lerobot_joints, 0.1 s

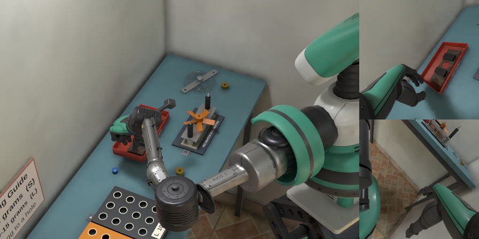R joints -41 43 3 136 43 -45 -24, 262 -200 693, 0 0 -100, 70 71 0, 96, tips 15 -12 123, 21 106 124, 4 106 125, -12 107 122, -28 104 102. L joints 88 94 -87 120 63 -53 43, 474 399 895, 0 -1 -100, -99 -13 0, 19, tips 15 -30 124, 23 -64 125, 6 -64 125, -10 -40 66, -22 -39 60. Torso joints 216. Base. Camera -554 938 2123, 59 -41 -70, -57 -82 0
{"right_j1.pos": -41.0, "right_j2.pos": 42.8, "right_j3.pos": 2.9, "right_j4.pos": 136.0, "right_j5.pos": 43.0, "right_j6.pos": -44.8, "right_j7.pos": -24.2, "right_grip.pos": 100, "right_thumb_x.pos": 15.0, "right_thumb_y.pos": -12.0, "right_thumb_z.pos": 123.1, "right_index_x.pos": 21.1, "right_index_y.pos": 105.7, "right_index_z.pos": 124.2, "right_middle_x.pos": 4.0, "right_middle_y.pos": 106.3, "right_middle_z.pos": 125.3, "right_ring_x.pos": -12.5, "right_ring_y.pos": 106.7, "right_ring_z.pos": 121.6, "right_little_x.pos": -28.1, "right_little_y.pos": 104.4, "right_little_z.pos": 102.2, "left_j1.pos": 88.4, "left_j2.pos": 94.5, "left_j3.pos": -87.1, "left_j4.pos": 119.8, "left_j5.pos": 63.0, "left_j6.pos": -52.8, "left_j7.pos": 42.7, "left_grip.pos": 20, "left_thumb_x.pos": 15.3, "left_thumb_y.pos": -29.7, "left_thumb_z.pos": 124.1, "left_index_x.pos": 23.4, "left_index_y.pos": -64.3, "left_index_z.pos": 125.1, "left_middle_x.pos": 6.3, "left_middle_y.pos": -64.0, "left_middle_z.pos": 125.2, "left_ring_x.pos": -10.0, "left_ring_y.pos": -40.0, "left_ring_z.pos": 65.9, "left_little_x.pos": -21.7, "left_little_y.pos": -39.2, "left_little_z.pos": 60.0, "t1.pos": 216.2, "forward.pos": 0.0, "left.pos": 0.0, "turn_left.pos": 0.0}

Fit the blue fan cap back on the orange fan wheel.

{"right_j1.pos": -41.0, "right_j2.pos": 42.8, "right_j3.pos": 2.9, "right_j4.pos": 136.0, "right_j5.pos": 43.0, "right_j6.pos": -44.8, "right_j7.pos": -24.2, "right_grip.pos": 100, "right_thumb_x.pos": 14.9, "right_thumb_y.pos": -12.0, "right_thumb_z.pos": 123.1, "right_index_x.pos": 21.1, "right_index_y.pos": 105.6, "right_index_z.pos": 124.2, "right_middle_x.pos": 3.9, "right_middle_y.pos": 106.3, "right_middle_z.pos": 125.3, "right_ring_x.pos": -12.6, "right_ring_y.pos": 106.7, "right_ring_z.pos": 121.6, "right_little_x.pos": -28.2, "right_little_y.pos": 104.3, "right_little_z.pos": 102.2, "left_j1.pos": 85.4, "left_j2.pos": 95.8, "left_j3.pos": -88.5, "left_j4.pos": 113.0, "left_j5.pos": 66.8, "left_j6.pos": -45.3, "left_j7.pos": 33.3, "left_grip.pos": 20, "left_thumb_x.pos": 15.0, "left_thumb_y.pos": -30.3, "left_thumb_z.pos": 124.0, "left_index_x.pos": 23.5, "left_index_y.pos": -64.1, "left_index_z.pos": 124.9, "left_middle_x.pos": 6.3, "left_middle_y.pos": -63.9, "left_middle_z.pos": 125.0, "left_ring_x.pos": -9.9, "left_ring_y.pos": -40.1, "left_ring_z.pos": 66.5, "left_little_x.pos": -21.5, "left_little_y.pos": -39.2, "left_little_z.pos": 60.1, "t1.pos": 216.2, "forward.pos": 0.1, "left.pos": -0.1, "turn_left.pos": 0.0}
